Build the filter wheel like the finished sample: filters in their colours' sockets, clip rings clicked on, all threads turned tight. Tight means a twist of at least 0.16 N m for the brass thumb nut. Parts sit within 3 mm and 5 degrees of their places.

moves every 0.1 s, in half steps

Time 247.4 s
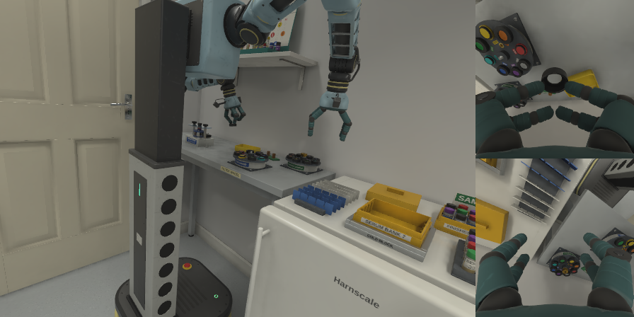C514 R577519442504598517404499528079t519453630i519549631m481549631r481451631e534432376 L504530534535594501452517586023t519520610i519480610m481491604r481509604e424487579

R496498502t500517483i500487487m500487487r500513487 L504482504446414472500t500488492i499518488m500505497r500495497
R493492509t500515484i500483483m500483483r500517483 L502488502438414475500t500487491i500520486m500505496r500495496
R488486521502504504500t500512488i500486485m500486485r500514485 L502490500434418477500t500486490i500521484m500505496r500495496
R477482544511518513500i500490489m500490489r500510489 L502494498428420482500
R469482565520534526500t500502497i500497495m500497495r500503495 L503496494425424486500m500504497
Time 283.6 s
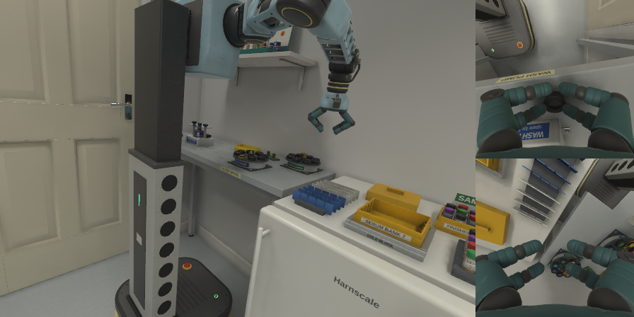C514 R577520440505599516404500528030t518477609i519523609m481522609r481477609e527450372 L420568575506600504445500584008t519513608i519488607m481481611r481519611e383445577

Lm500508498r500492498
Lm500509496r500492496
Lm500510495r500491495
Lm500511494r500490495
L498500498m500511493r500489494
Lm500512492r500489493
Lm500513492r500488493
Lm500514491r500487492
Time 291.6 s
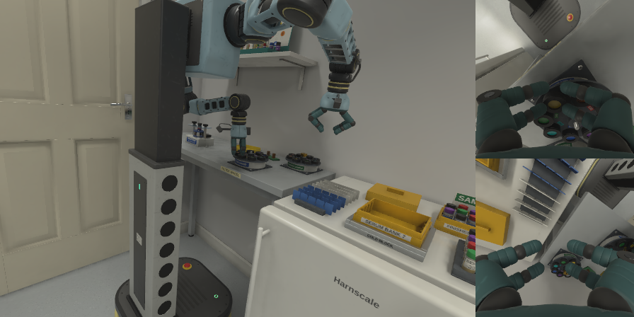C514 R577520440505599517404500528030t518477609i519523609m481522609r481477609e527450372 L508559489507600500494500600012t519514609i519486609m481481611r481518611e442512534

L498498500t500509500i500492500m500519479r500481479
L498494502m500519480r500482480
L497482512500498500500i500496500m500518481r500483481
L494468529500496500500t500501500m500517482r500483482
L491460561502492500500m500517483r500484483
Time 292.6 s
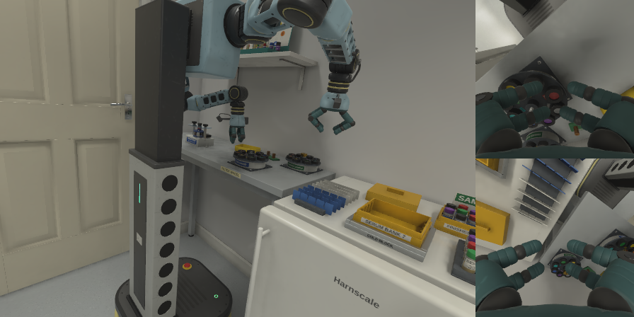C514 R577520440504599517404500528030t518477609i519523609m481522609r481477609e527450373 L505550512506600500484501599029t519523609i519477609m481484606r481517607e435511546

L462482654502480502500
L460486654502480502500r500503501
L458492654502480502500
L456494652502480502500
L454496652500480500500
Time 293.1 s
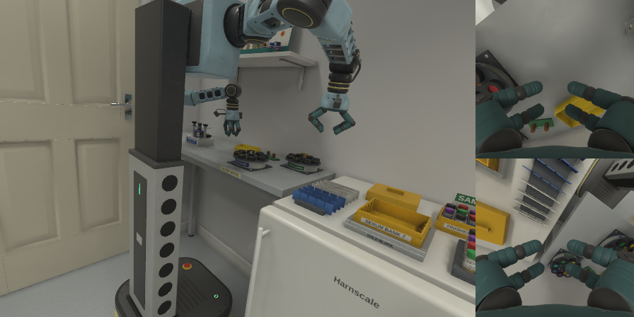C514 R577520440505599517404500528030t518477609i519523609m481522609r481477609e527450372 L498547542505600501471500596029t519523609i519477609m481477609r481522609e422505559

L452498650500480500500
L450502651502480500500e441460539
L450504651502480500500e446460532
L446506651502480500500e452462528
L444508649502482500500
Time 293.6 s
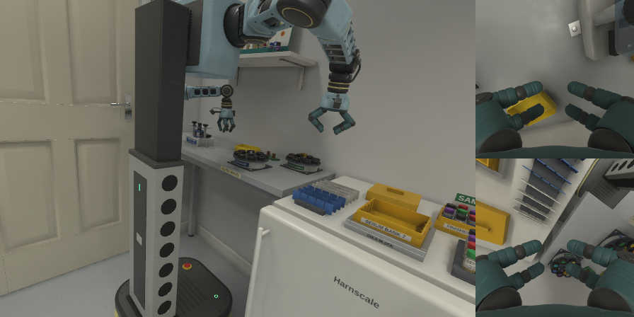C514 R577520440505599517404500528030t518477609i519523609m481522609r481477609e527450372 L490548571505600502459500591029t519523609i519477609m481477609r481523609e411498566

L442510647502482500500
L440512647502480500500
L438514646502480500500
L437516644502480500500
L433520642502480500500
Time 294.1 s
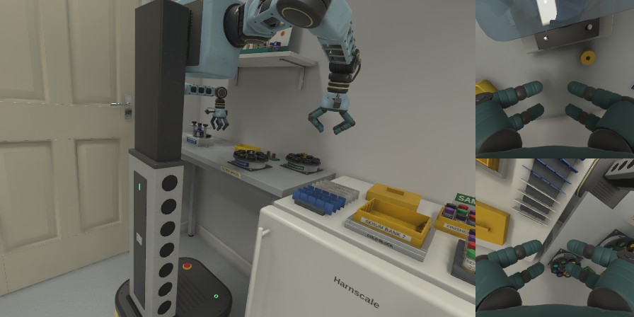C514 R577520440505599517404500528030t518477609i519523609m481522609r481477609e527450372 L479551599504600502448500585029t519523609i519477609m481477609r481523609e405491571

L431524640502482500500
L429528638502482500500
L429530634502482500500
L428534626502482500500
L429538616502484500500
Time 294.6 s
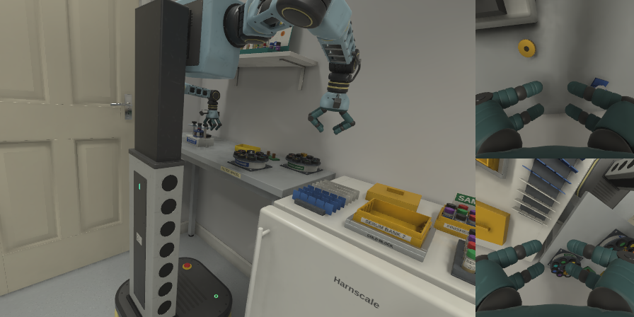C514 R577520440505599517404500528030t518477609i519523609m481522609r481477609e527450372 L467555624504600502439501579029t519523609i519477609m481477609r481523609e407488575

L436540600502486502500
L445542583502488502500
L455542560
L465540543502494502500
L478534526
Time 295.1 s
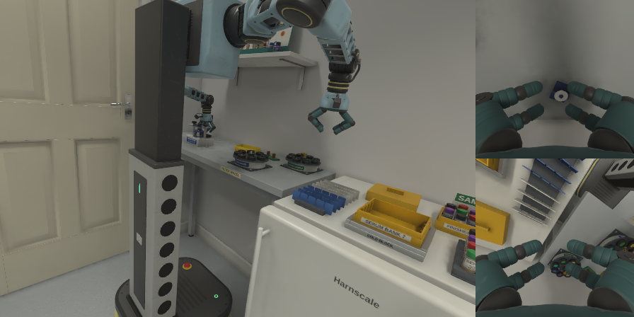C514 R577520440505599516404500528030t518477609i519523609m481522609r481477609e527450372 L456564643504600503432501573029t519523609i519477609m481477609r481523609e416487578

L487526513
L494516504
hold
hold
hold
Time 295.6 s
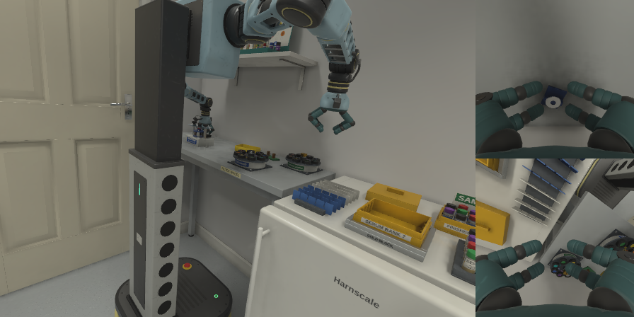C514 R577520440505599516404500528030t518477609i519523609m481522609r481477609e527450372 L454567645504600504432500573029t519523609i519477609m481477609r481523609e419487578

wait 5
L500498498
hold
hold
hold
L498478498
L498456498
L498426498
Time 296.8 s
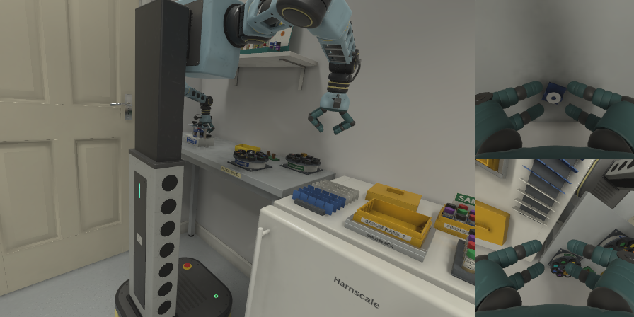C514 R577520440505599516404500528030t518477609i519523609m481522609r481477609e527450372 L454564645503600504432500573029t519523609i519477609m481477609r481523609e417487578

L498410496
L498414498
L498432498
L500456498
hold
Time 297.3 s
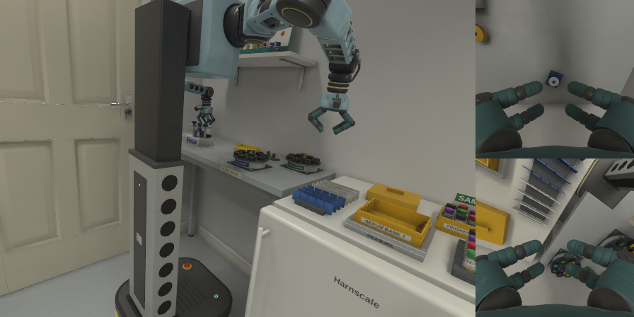C514 R577520440505599516404500528030t518477609i519523609m481522609r481477609e527450372 L454550644503600504431500573029t519523609i519477609m481477609r481523609e410483579

hold
hold
hold
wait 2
L509492489500490500500t500498499i500503499m500502499r500497499
L520490480500478498500t500494497i500510495m500509496r500490495
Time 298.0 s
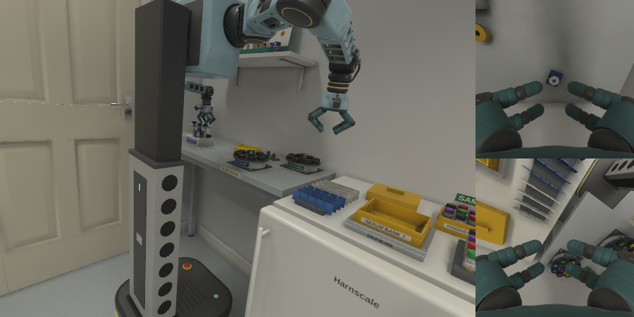C514 R577520440505599516404500528030t518477609i519523609m481522609r481477609e527450372 L455549644503600504431500572029t519523609i519478609m481478609r481522609e410483580

L530500471500456498500t500497499i500504498m500504498r500496498
L534518469500436498500t500493496i500511494m500511494r500490494
L526544478500418500500t500501502i500497503m500497503r500503503
L515564491500406500500i500496503
L502576504500406500500m500494504r500506504
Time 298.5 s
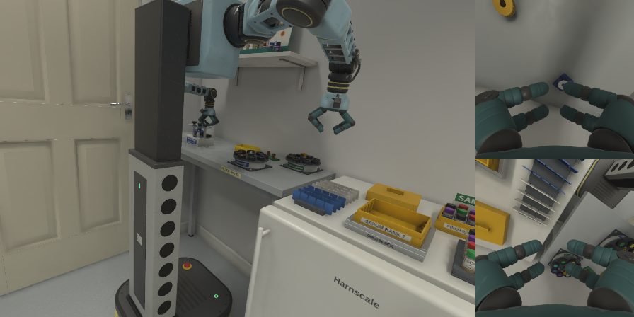C514 R577520440505599516404500528030t518477609i519523609m481522609r481477609e527450372 L460554640502600505408500539019t519519608i519483607m481483607r481517607e413487577

L493578513500414500500
L489568515500434500500
L489554513502454500500
L493534507502474500500
L494518502
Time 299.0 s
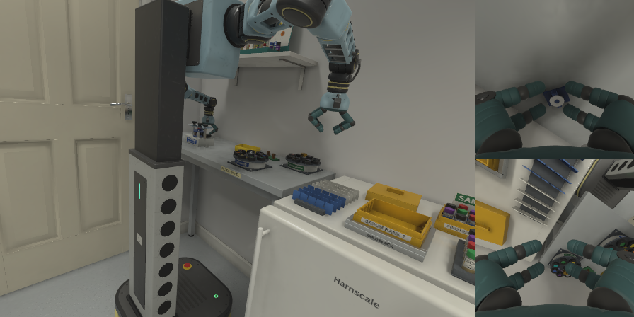C514 R577520440505599516404500528030t518477609i519523609m481522609r481477609e527450372 L459566642500600505400500498023t519520609i519480609m481480609r481520609e421490576

hold
hold
hold
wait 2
L500478498
L498456498
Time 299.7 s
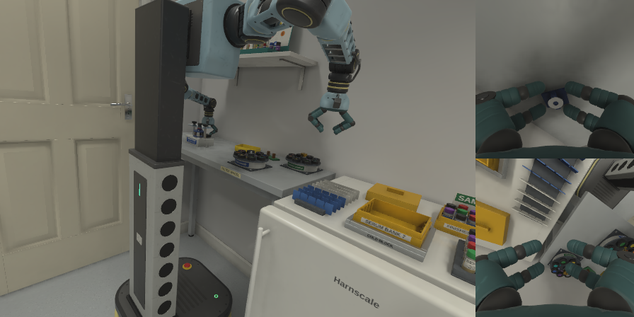C514 R577520440505599516404500528030t518477609i519523609m481522609r481477609e527450372 L459567643500600505400500494023t519520609i519480609m481480609r481520609e421490576

L498426498
L498410498
L498414498
L498430498
L498456498
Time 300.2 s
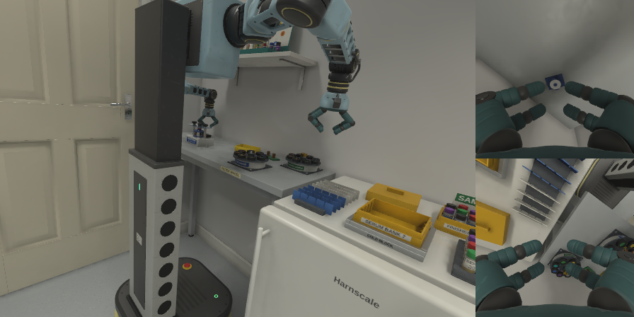C514 R577520440505599516404500528030t518477609i519523609m481522609r481477609e527450372 L458553643500600506400500494023t519520609i519480609m481480609r481520609e415488577

hold
hold
L498496500
hold
hold
hold
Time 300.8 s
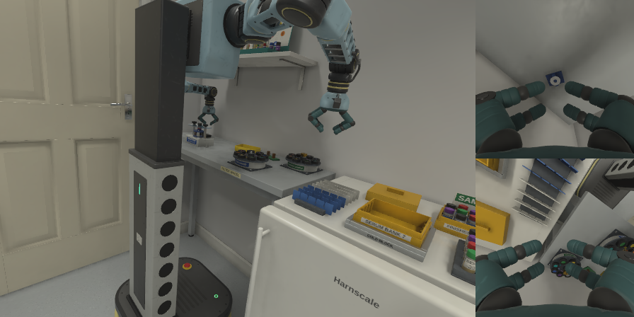C514 R577520440505599516404500528030t518477609i519523609m481522609r481477609e527450372 L458550643500600505400500494023t519520609i519480609m481480609r481520609e414487578

L486492501
L474492504
L468518507
L474556506
L494584502
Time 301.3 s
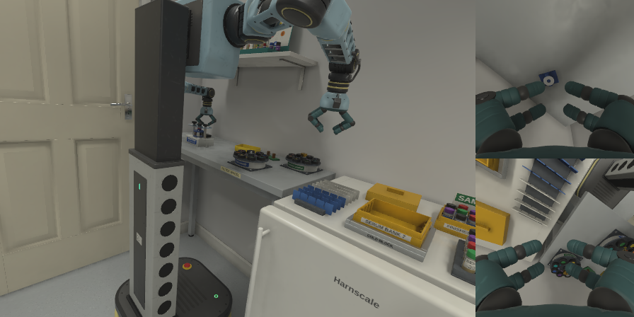C514 R577520440505599517404500528030t518477609i519523609m481522609r481477609e527450372 L454554644500600505400500494023t519520609i519480609m481480609r481520609e413487578

L516594497
L523580492
L523562492
L513536493
L506518496
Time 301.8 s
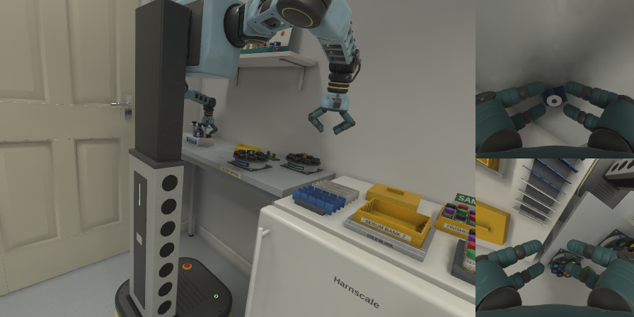C514 R577520440505599516404500528030t518477609i519523609m481522609r481477609e527450372 L458567643500600505400500494023t519520609i519480609m481480609r481520609e421490577

hold
hold
hold
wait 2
L500478498
L498456498
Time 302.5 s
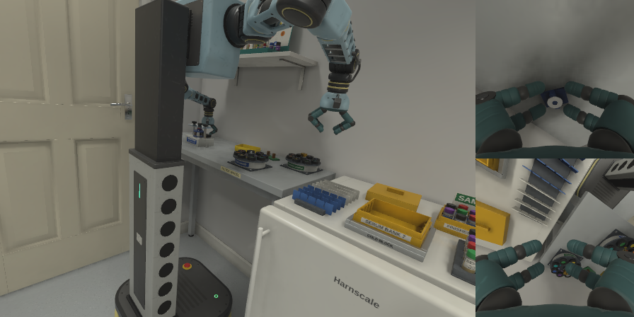C514 R577520440505599516404500528030t518477609i519523609m481522609r481477609e527450372 L458567643500600505400500494023t519520609i519480609m481480609r481520609e421490576

L498426500
L498410500
L498414498
L498430498
L498456498
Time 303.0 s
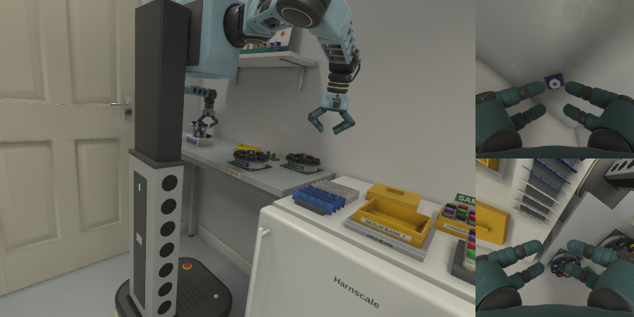C514 R577520440505599516404500528030t518477609i519523609m481522609r481477609e527450372 L458553643500600506400500494023t519520609i519480609m481480609r481520609e415488577

hold
hold
hold
hold
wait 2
L503492486
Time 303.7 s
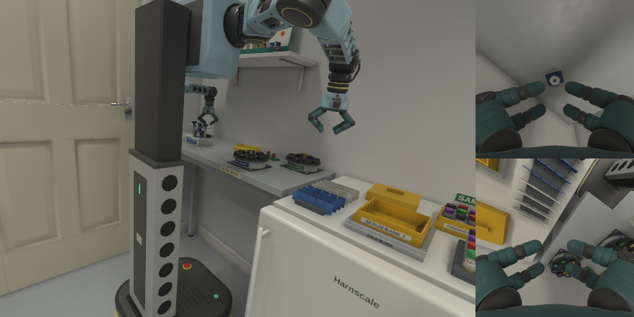C514 R577520440505599516404500528030t518477609i519523609m481522609r481477609e527450372 L458550643500600505400500494023t519520609i519480609m481480609r481520609e414487578

L506490475
L506518469
L504554476
L500584494
L495594514
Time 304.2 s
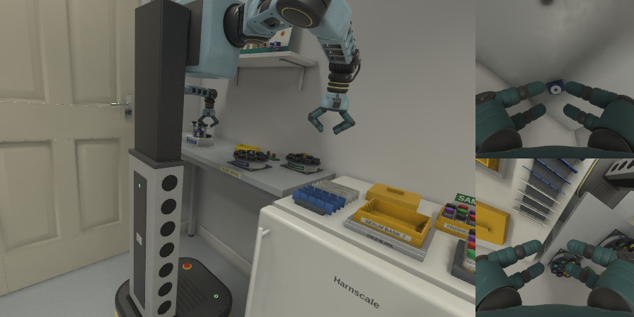C514 R577520440505599517404500528030t518477609i519523609m481522609r481477609e527450372 L459555639500600505400500494023t519520609i519480609m481480609r481520609e414489576

L494580523
L494562521500500500500
L495536512
L497518506
hold
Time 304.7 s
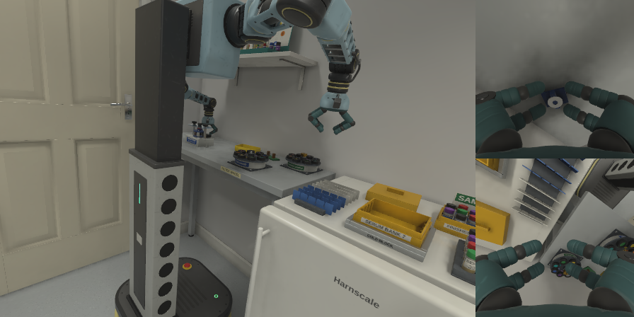C514 R577520440505599516404500528030t518477609i519523609m481522609r481477609e527450372 L458567643500600505400500494023t519520609i519480609m481480609r481520609e421490576

hold
hold
hold
hold
L498478498
L498456498
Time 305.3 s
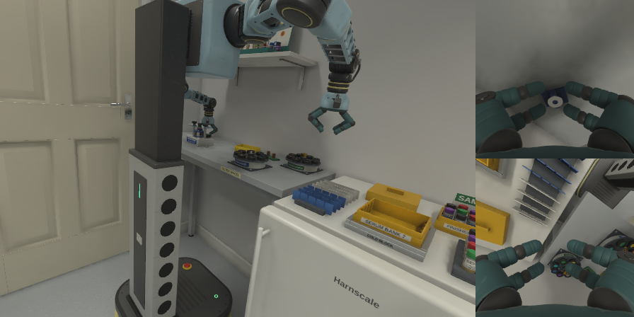C514 R577520440505599516404500528030t518477609i519523609m481522609r481477609e527450372 L458566643500600505400500494023t519520609i519480609m481480609r481520609e422490577

L498426498
L498410500
L498414498
L498430498
L498456498
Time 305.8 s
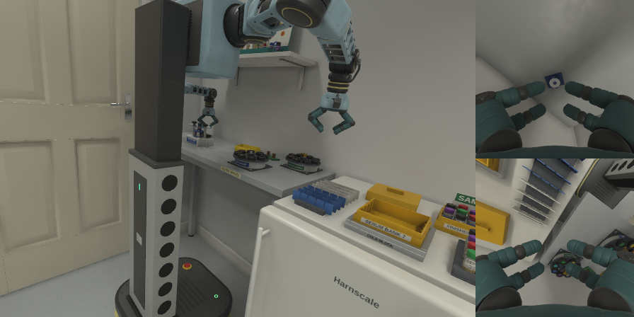C514 R577520440505599516404500528030t518477609i519523609m481522609r481477609e527450372 L458551643500600505400500494023t519520609i519480609m481480609r481520609e415488577

hold
hold
hold
hold
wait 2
L486490503
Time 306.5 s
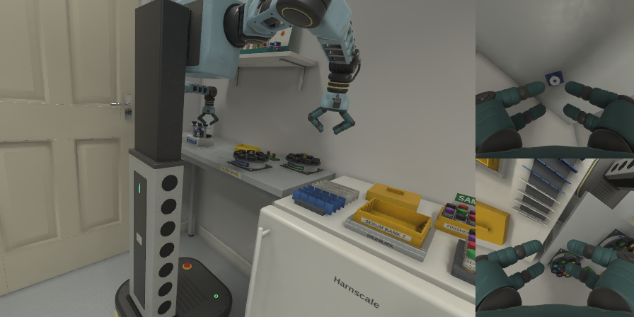C514 R577520440505599516404500528030t518477609i519523609m481522609r481477609e527450372 L458550643500600505400500494023t519520609i519480609m481480609r481520609e414487578

L477490508
L471518510
L477556508
L496584500
L515594493
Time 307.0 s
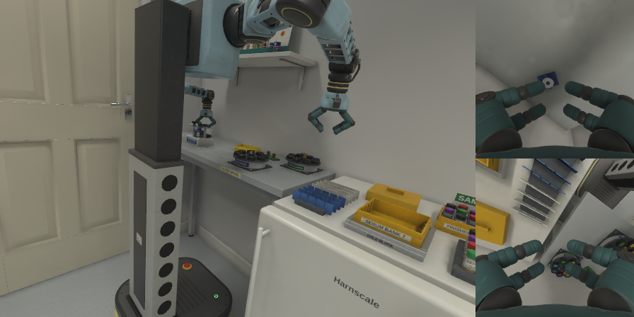C514 R577520440505599516404500528030t518477609i519523609m481522609r481477609e527450372 L455557644500600505400500494023t519520609i519480609m481480609r481520609e415487578

L523580488
L523560488
L513536493
hold
hold
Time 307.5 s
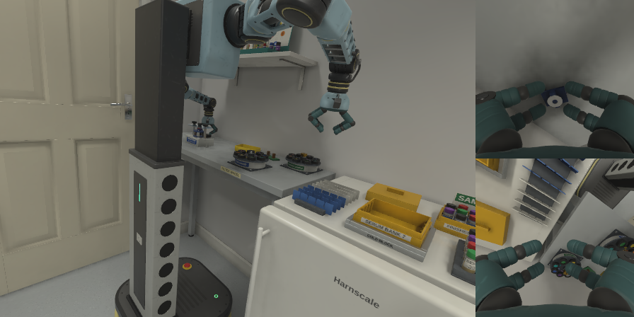C514 R577520440505599517404500528030t518477609i519523609m481522609r481477609e527450372 L458567643500600505400500494023t519520609i519480609m481480609r481520609e422490577

hold
hold
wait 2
L498478498
L498456498
L498428498
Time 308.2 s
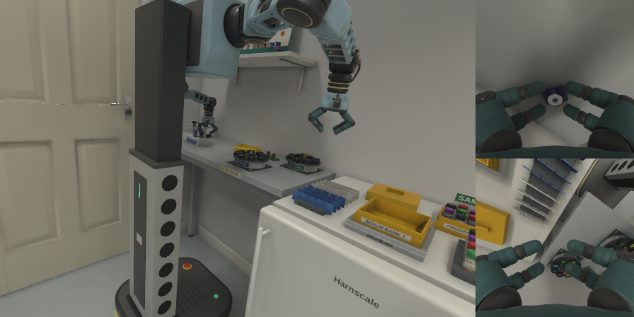C514 R577520440505599516404500528030t518477609i519523609m481522609r481477609e527450372 L458565643500600505400500494023t519520609i519480609m481480609r481520609e421490577

L498410498
L498414498
L498430498
L498456498
hold
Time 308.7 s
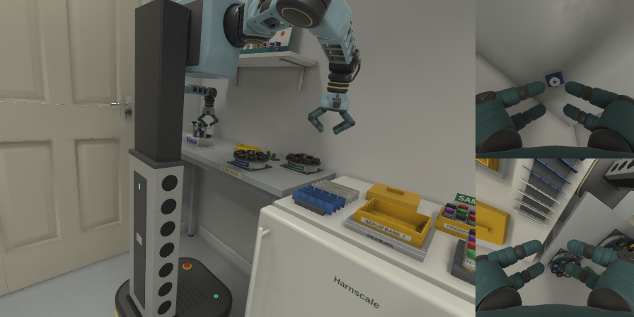C514 R577520440505599516404500528030t518477609i519523609m481522609r481477609e527450372 L458551643500600505400500494023t519520609i519480609m481480609r481520609e415487578

hold
hold
hold
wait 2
L497490486
L496490474502500500500
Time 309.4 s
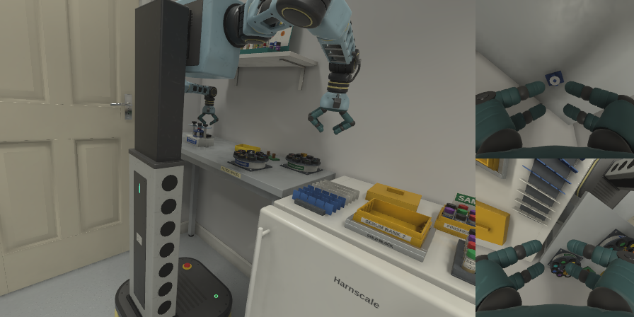C514 R577520440505599516404500528030t518477609i519523609m481522609r481477609e527450372 L458550643500600505400500494023t519520609i519480609m481480609r481520609e414487578

L493518468
L496556474
L498584494
L503594516
L504580526
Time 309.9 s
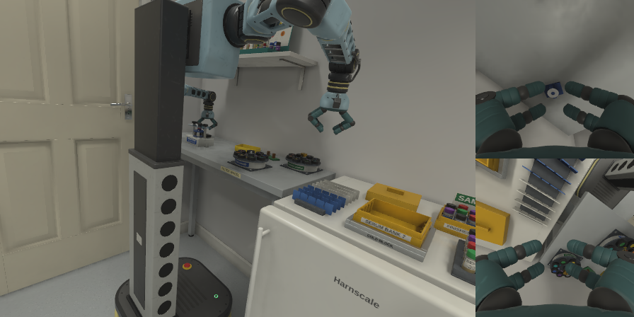C514 R577520440505599517404500528030t518477609i519523609m481522609r481477609e527450372 L457559640500600506400500494023t519520609i519480609m481480609r481520609e414490575

L504562524500500500500
L501536514
hold
hold
hold
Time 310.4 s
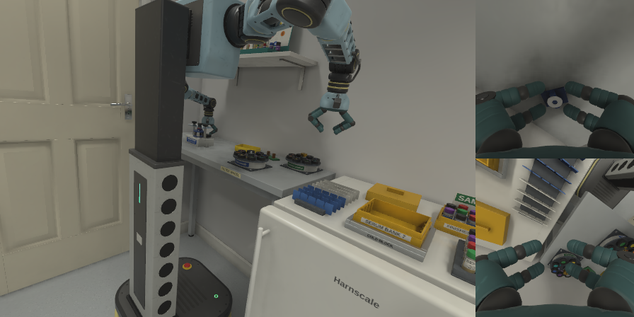C514 R577520440505599516404500528030t518477609i519523609m481522609r481477609e527450372 L458567643500600505400500494023t519520609i519480609m481480609r481520609e421490576

hold
L500500500
hold
hold
hold
L498508498
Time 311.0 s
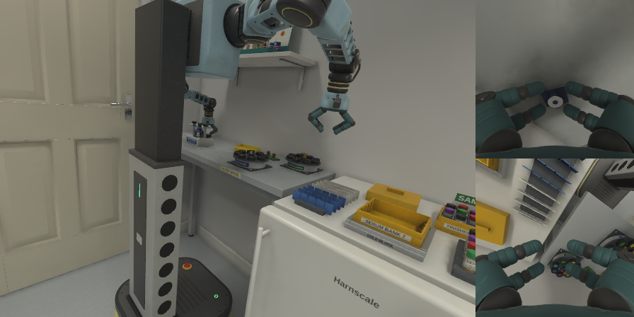C514 R577520440505599516404500528030t518477609i519523609m481522609r481477609e527450372 L458567643500600505400500494023t519520609i519480609m481480609r481520609e422490576

L498514498
L498516498
hold
hold
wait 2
Lt500495500i500505500m500505500r500495500
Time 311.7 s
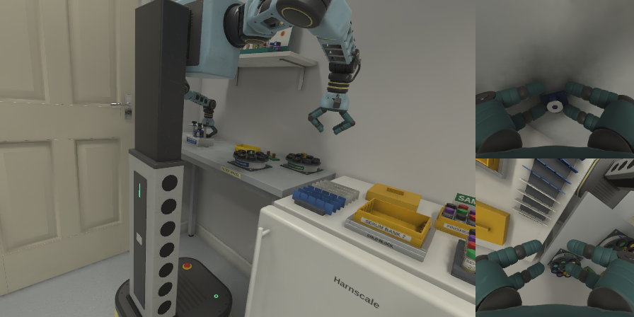C514 R577520440505599516404500528030t518477609i519523609m481522609r481477609e527450372 L458570643500600505400500494023t519520609i519480609m481480609r481520609e423491576

hold
Lt500495500i500505500m500505500r500495500
Lt500495500i500505500
Lt500499499i500501499m500501499r500499499
Lt500499499i500502498m500503498r500496498
Lt500500499
Lt500498499i500503498m500505498r500495498
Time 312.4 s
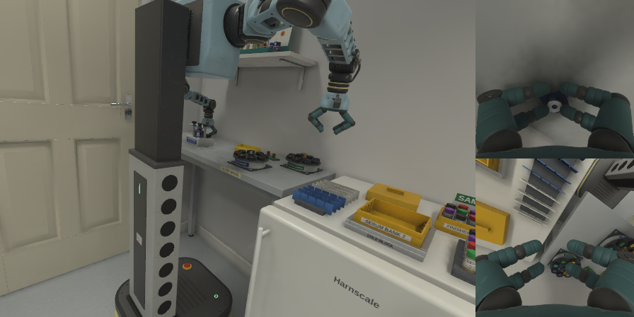C514 R577520440505599517404500528030t518477609i519523609m481522609r481477609e527450372 L458569643500600506400500494010t519513608i519487607m481485608r481514608e423491576

Li500503499
hold
Lt500499500
Lt500499500m500504499r500496499
hold
Lt500499500
L500496498i500501500m500504498
L502488496r500496498
L507476485498504500500m500505498r500495498
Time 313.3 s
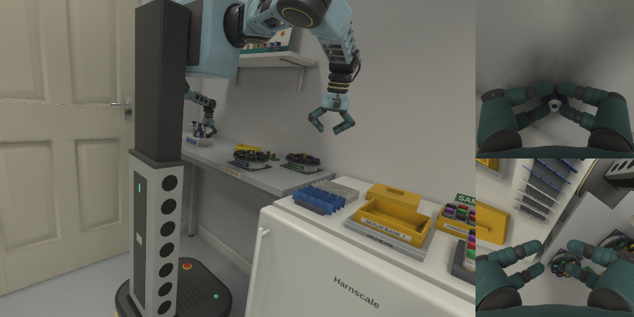C514 R577520440505599516404500528030t518477609i519523609m481522609r481477609e527450372 L458569643500600505400500494003t519510607i519490606m481486608r481514609e423491576

L518460470500512500500t500499500i500501500
L534450445500522500500
L549446416500532500500t500501502i500498503m500502500r500498500
L561448391498540500500m500503500
L568452376496546500500t500502501r500497500
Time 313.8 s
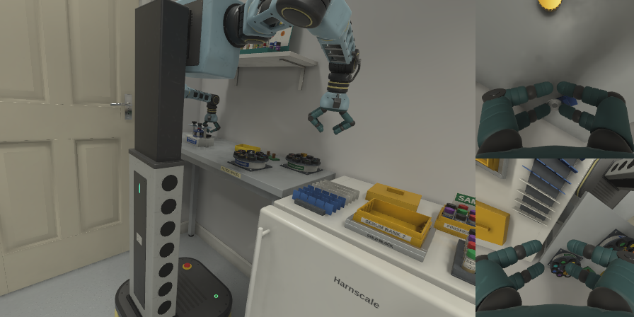C514 R577520440505599516404500528030t518477609i519523609m481522609r481477609e527450372 L465560632500600506400499508004t519510609i519490608m481487610r481513610e414492573

L570458368496550500500r500497499
L569464364496552498500m500503499r500496498
L567468362498552498500m500504498
L567470362498552498500r500496498
L565474360498552500500r500495497
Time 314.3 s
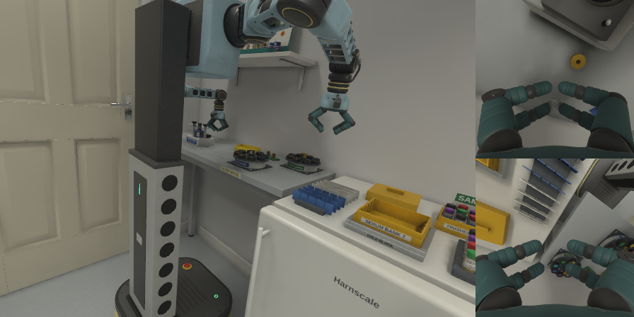C514 R577520440505599516404500528030t518477609i519523609m481522609r481477609e527450372 L478553607502600505409499541006t519512609i519489609m481487610r481513610e409494570

L565476360496552500500m500505497
L563480358498550500500
L563480358498550500500m500506497r500494497
L563482356498552500500m500506496r500494496
L563484356498552500500
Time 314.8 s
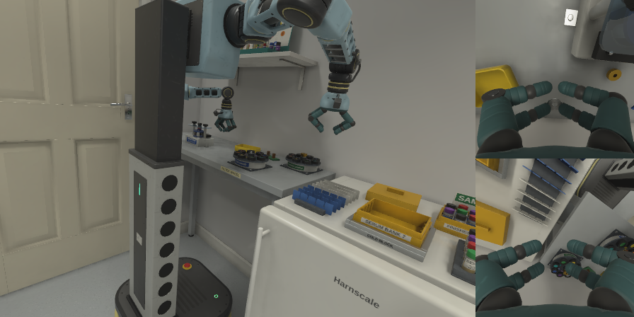C514 R577520440505599516404500528030t518477609i519523609m481522609r481477609e527450373 L490549580502600504427499569006t519512609i519489609m481487611r481513611e413498567

L559486357498552500500r500493495
L557488357498550498500m500507495
L557488357498550498500
L557490357498550498500r500492495
L555492357500550500500m500508494r500492494
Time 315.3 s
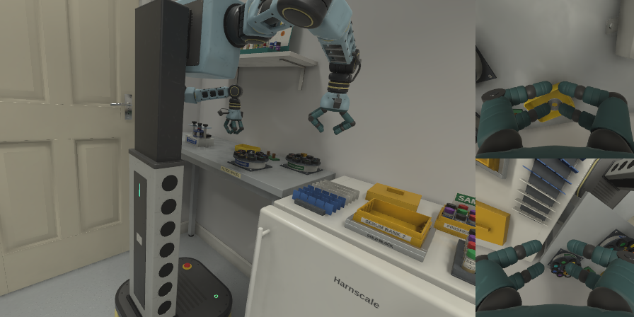C514 R577520440505599516404500528030t518477609i519523609m481522609r481477609e527450372 L502547552503600502454500589006t519512609i519489609m481487610r481513610e425503563

L553494357500550498500
L550498355500550498500e580522451
L548500356498548498500r500491493e580518445
L547504358498548498500m500509493
L541508364498544498500
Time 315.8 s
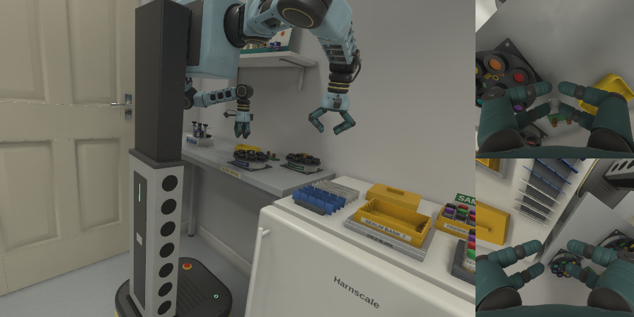C514 R577520440505599516404500528030t518477609i519523609m481522609r481477609e527450372 L512547525504600501485499599006t519512609i519489609m481487610r481513610e441507554

L536514377500540498500r500490493
L529520391500534498500m500510492r500490492
L523524412500526498500
L515528433498520498500r500489492
L508528453498514498500m500511492
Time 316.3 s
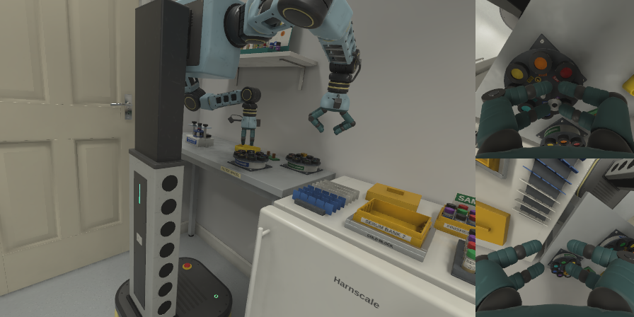C514 R577520440505599516404500528030t518477609i519523609m481522609r481477609e527450372 L518551504505600500508499600006t519512609i519489609m481487610r481513610e451507544

L504524474r500489491
L501518486m500511491
Lr500488491
Lm500512491
Lr500488490
